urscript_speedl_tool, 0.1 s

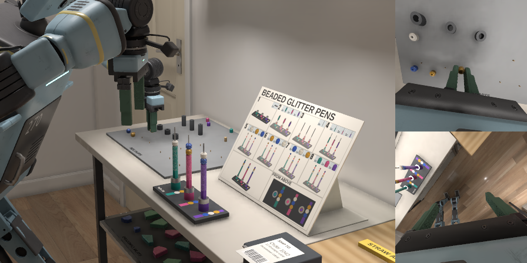R -132 321 1177, 0 100 0, -11 0 -99, 110. L -160 599 1980, 0 100 0, 48 0 -88, 15. Base. Camera 1454, 0 30 96, 100 0 0

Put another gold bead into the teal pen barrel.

speedl(in_tool([0.000, 0.000, 0.000, 0.00, 0.00, 0.00]), a=5) # right
rq_move(0) # right
speedl(in_tool([-0.058, 0.205, -0.086, 0.00, 0.00, 0.00]), a=5) # left
rq_move(226) # left
set_base([0.000, 0.000, 0.00])
